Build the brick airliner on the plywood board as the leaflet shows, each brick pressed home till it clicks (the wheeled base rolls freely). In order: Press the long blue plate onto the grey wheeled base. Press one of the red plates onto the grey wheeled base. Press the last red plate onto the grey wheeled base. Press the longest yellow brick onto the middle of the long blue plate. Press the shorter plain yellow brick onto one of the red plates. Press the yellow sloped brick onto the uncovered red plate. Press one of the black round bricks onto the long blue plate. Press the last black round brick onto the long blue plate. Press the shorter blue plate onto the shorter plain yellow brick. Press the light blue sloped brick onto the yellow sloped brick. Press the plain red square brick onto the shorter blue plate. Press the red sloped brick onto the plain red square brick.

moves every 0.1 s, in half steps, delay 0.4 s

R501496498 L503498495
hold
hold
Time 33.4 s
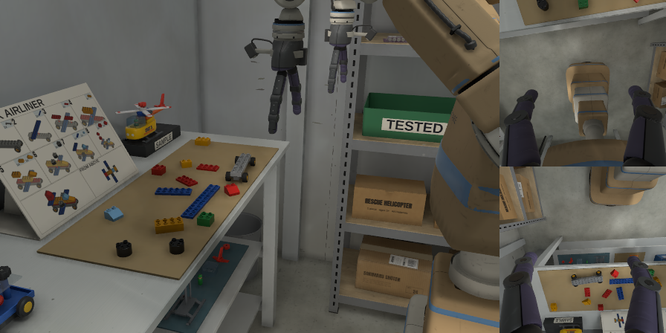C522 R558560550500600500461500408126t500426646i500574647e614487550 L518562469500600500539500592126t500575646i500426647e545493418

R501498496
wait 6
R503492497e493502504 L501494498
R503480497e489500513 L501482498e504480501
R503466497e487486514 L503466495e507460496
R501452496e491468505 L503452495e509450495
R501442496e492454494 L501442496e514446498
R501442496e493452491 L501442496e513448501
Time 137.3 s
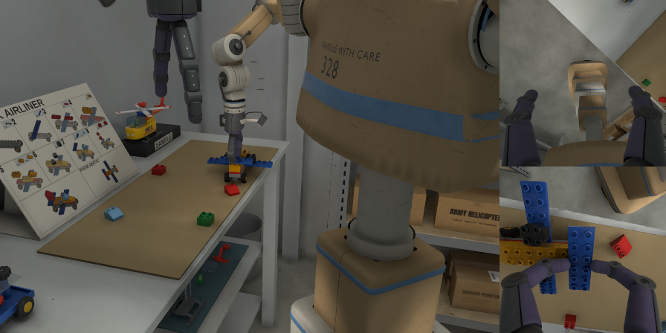C522 R491616550500600503483503402025t500476630i500518630e519511578 L477535391500600500458500591126t500575646i500426647e538461378

R502502499
hold
hold
R502498499t500506498i500493498
R502496499t500502499i500498499
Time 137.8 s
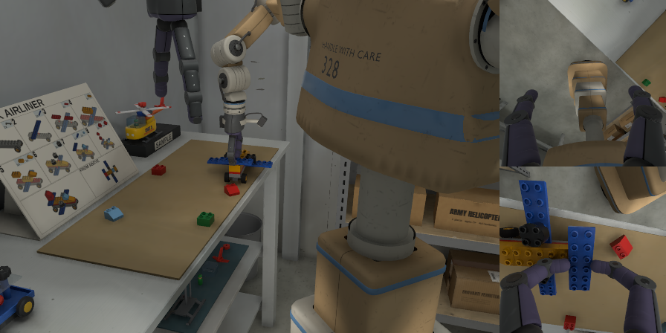C522 R491617550500600503483503402026t500476629i500518630e519511578 L477535391500600500458500591126t500575646i500426647e537461379

Rt500499500i500501500
R502494499t500496500i500504500
R502490499t500495500i500505500
R504486499t500498500i500506500
R504484499t500501500
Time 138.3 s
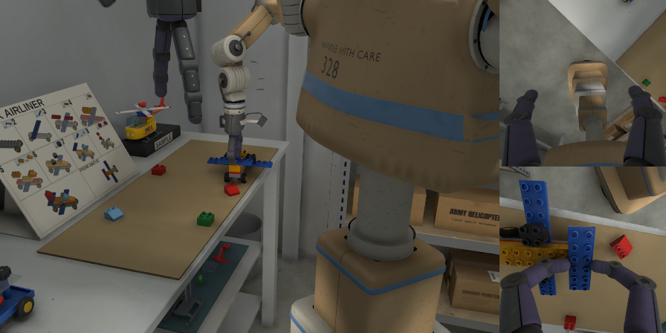C522 R490617550500600503483503402026t500476629i500518630e519511578 L477535391500600500458500591126t500575646i500426647e537461379

R504484499i500503500
hold
hold
hold
R502498499500514500500t500506501i500495501
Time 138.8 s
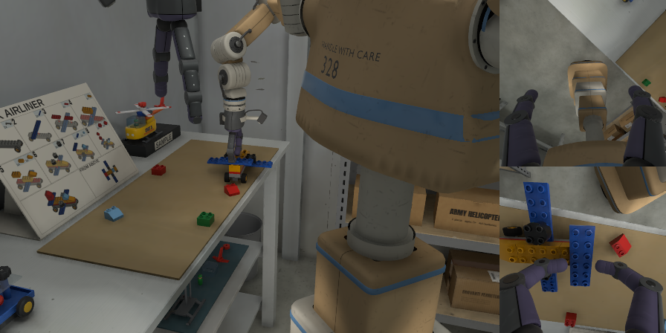C522 R491614550500600503483503402035t500473629i500524630e520511578 L477535391500600500458500591126t500575646i500426647e538461378

R502496499498530501500
R502496499498550501500i500495500
R502498501499566502500t500502500i500495500e511506501
R504498501499572502500t500502500i500495500
R504498501497572503500t500502500i500495500
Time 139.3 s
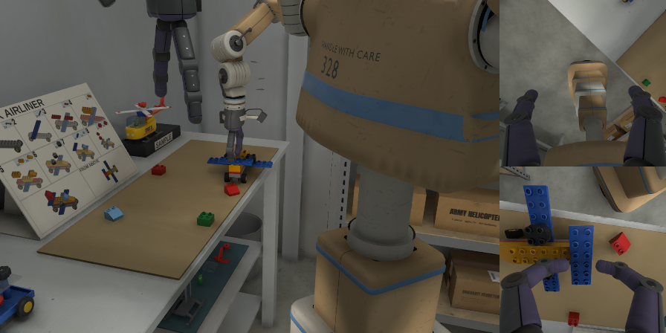C522 R491614550500600503476503403030t500476630i500523631e520510578 L477535391500600500458500591126t500575646i500426647e538461379

R502498501498558501500t500503500i500495500
R502498501498540501500t500504500i500495500
R502500499500520500500t500504500i500495500
R504504499t500504500i500495500
R504508499501500502500t500504500i500495500
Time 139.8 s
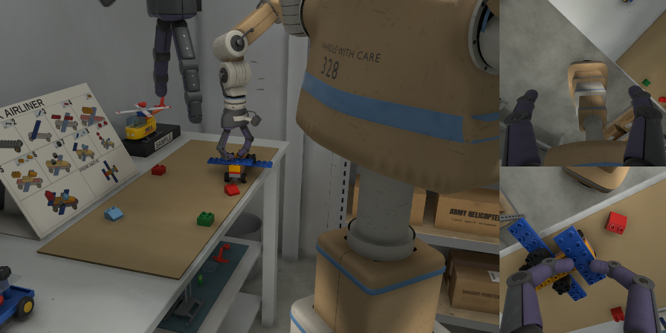C522 R491614550500600500426500432019t500481630i500516631e523511578 L477535391500600500458500591126t500575646i500426647e538461379

R502510499t500504500i500495500
R502512501500500500500t500503500i500495500
R502514499t500503501
Rt500502501
Rt500502502
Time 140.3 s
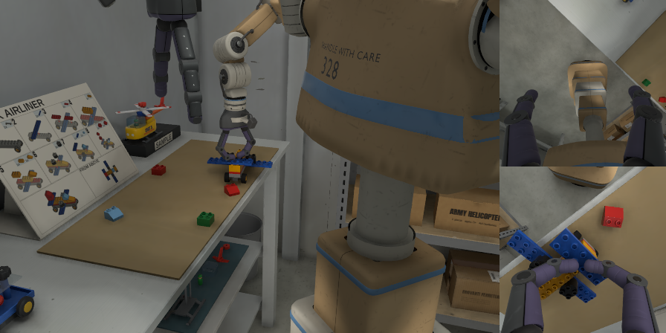C522 R491615550499600500418500443005t500487630i500509630e523511578 L477535391500600500458500591126t500575646i500426647e538461379

R500502500
R500494500
R500486500t500502502
R501480498t500504501
R505482496t500503498i500494497e511502501
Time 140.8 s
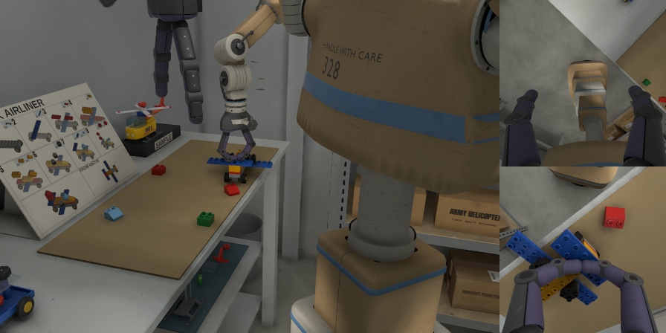C522 R491616550500600500418500443000t500491628i500505629e522511578 L477535391500600500458500591126t500575646i500426647e537461379

Rt500509493i500483489
Rt500514488i500475480
Rt500516488i500475479
R499496498
R489488489501496502500t500506495i500487488
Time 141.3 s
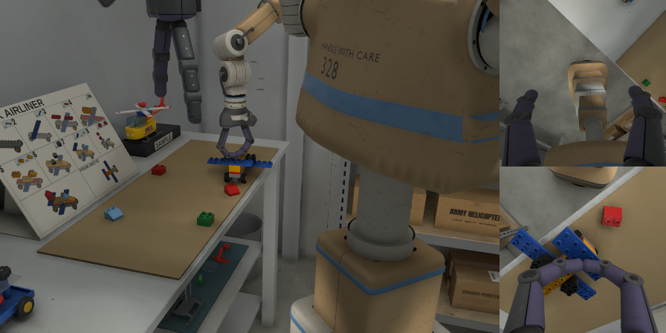C522 R491613550500600500418500443000t500493630i500505631e524511578 L477535391500600500458500591126t500575646i500426647e538461379

R473480476502492501500t500489500i500509498
R445484457502488501500t500476502i500525501
R419496439502486501500t500477502i500527502
R403506427503486503500t500483502i500521502
R397510420503488503500t500493501
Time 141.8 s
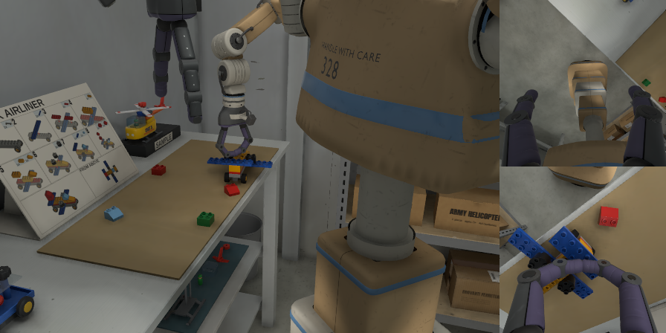C522 R489612549499600500419499441000t500493628i500504630e523511578 L477535391500600500458500591126t500575646i500426647e538461379

R395512419503488503500
R395514419503486503500
R395516419504486505500t500501499e398518414
R397516418504486505500i500499500e408512407
R395516419504486505500
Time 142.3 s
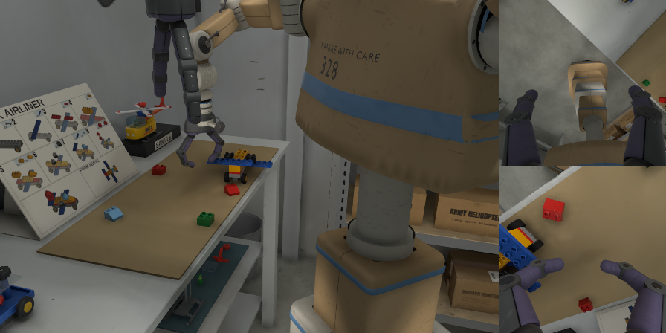C522 R466613532498600503426500432047t500467631i500531631e496516570 L477535391500600500458500591126t500575646i500426647e538461379

R398516422501488504500
R405516427501486504500
R413514433504486505500
R431512446504488505500
R455508465502490506500
